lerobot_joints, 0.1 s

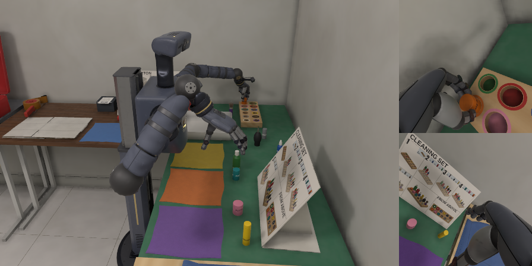R joints 113 100 -55 124 -76 106 -153, 299 -419 356, 0 0 -100, 100 0 0, 96, tips 15 -12 123, 21 106 124, 4 106 125, -13 107 122, -28 104 102. L joints 91 88 -102 64 68 -52 50, 435 785 68, 1 0 -100, -47 -88 0, 27, tips 14 -25 124, 23 -66 126, 6 -67 125, -10 -43 56, -22 -42 51. Torso joints 601. Base. Camera 299 -1293 842, -7 89 -45, 100 8 -1
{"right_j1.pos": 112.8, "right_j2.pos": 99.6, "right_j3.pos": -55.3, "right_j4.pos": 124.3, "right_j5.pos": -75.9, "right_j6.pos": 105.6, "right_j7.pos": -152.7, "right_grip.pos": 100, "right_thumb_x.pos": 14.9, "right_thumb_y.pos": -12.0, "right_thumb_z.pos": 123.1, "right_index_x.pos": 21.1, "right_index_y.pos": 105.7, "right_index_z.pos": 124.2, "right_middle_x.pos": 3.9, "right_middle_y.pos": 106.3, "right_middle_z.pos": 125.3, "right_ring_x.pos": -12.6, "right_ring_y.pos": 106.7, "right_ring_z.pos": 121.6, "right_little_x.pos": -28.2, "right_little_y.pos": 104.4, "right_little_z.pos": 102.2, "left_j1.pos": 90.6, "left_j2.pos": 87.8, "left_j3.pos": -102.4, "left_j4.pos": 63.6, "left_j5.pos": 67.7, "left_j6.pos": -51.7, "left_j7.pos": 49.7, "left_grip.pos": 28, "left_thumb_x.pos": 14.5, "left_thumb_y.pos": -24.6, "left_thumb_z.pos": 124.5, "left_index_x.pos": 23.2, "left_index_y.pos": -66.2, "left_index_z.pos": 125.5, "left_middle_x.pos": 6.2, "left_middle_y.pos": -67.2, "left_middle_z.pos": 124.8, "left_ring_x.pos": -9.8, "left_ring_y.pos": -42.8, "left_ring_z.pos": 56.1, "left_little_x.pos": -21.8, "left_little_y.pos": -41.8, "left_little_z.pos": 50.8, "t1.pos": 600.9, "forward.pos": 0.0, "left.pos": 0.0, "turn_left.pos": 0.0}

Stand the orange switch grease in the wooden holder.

{"right_j1.pos": 112.8, "right_j2.pos": 99.7, "right_j3.pos": -55.3, "right_j4.pos": 124.3, "right_j5.pos": -75.9, "right_j6.pos": 105.6, "right_j7.pos": -152.7, "right_grip.pos": 100, "right_thumb_x.pos": 14.9, "right_thumb_y.pos": -12.0, "right_thumb_z.pos": 123.1, "right_index_x.pos": 21.1, "right_index_y.pos": 105.6, "right_index_z.pos": 124.3, "right_middle_x.pos": 3.9, "right_middle_y.pos": 106.3, "right_middle_z.pos": 125.3, "right_ring_x.pos": -12.6, "right_ring_y.pos": 106.7, "right_ring_z.pos": 121.6, "right_little_x.pos": -28.2, "right_little_y.pos": 104.3, "right_little_z.pos": 102.2, "left_j1.pos": 89.6, "left_j2.pos": 87.5, "left_j3.pos": -102.9, "left_j4.pos": 63.3, "left_j5.pos": 68.0, "left_j6.pos": -50.5, "left_j7.pos": 50.2, "left_grip.pos": 13, "left_thumb_x.pos": 15.3, "left_thumb_y.pos": -37.2, "left_thumb_z.pos": 121.6, "left_index_x.pos": 22.7, "left_index_y.pos": -60.8, "left_index_z.pos": 123.5, "left_middle_x.pos": 6.2, "left_middle_y.pos": -61.7, "left_middle_z.pos": 122.7, "left_ring_x.pos": -10.0, "left_ring_y.pos": -42.3, "left_ring_z.pos": 55.9, "left_little_x.pos": -21.4, "left_little_y.pos": -41.8, "left_little_z.pos": 50.7, "t1.pos": 600.9, "forward.pos": 0.0, "left.pos": 0.0, "turn_left.pos": 0.0}
